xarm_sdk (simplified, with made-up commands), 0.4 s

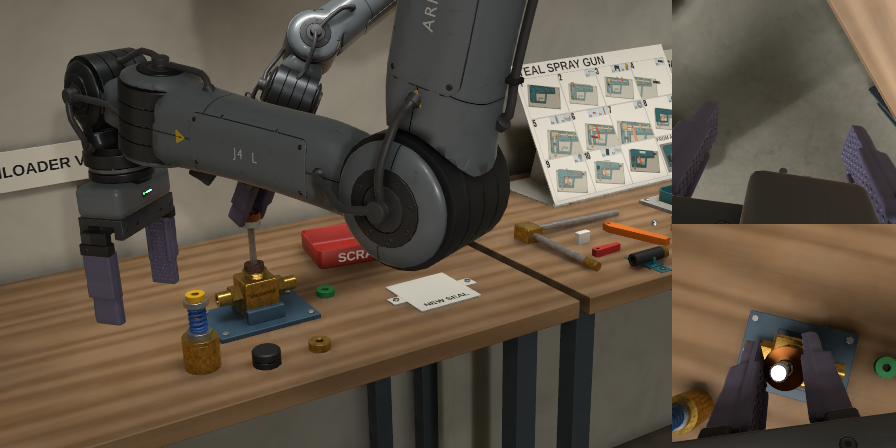R 510 -309 1021, 47 -17 -87, -34 -94 0, 28. L 440 90 1072, 0 0 -100, 0 -100 0, 94. Base. Camera -50 794 1421, 34 -88 -33, -94 -34 -5
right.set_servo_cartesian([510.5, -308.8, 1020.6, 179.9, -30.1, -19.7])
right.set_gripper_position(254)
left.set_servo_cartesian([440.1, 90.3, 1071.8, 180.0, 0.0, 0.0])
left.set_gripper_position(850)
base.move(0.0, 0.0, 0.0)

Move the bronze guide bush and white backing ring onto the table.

right.set_servo_cartesian([504.6, -310.1, 1082.4, 179.9, -30.0, -19.8])
right.set_gripper_position(0)
left.set_servo_cartesian([439.8, 90.0, 1071.6, 180.0, 0.0, 0.0])
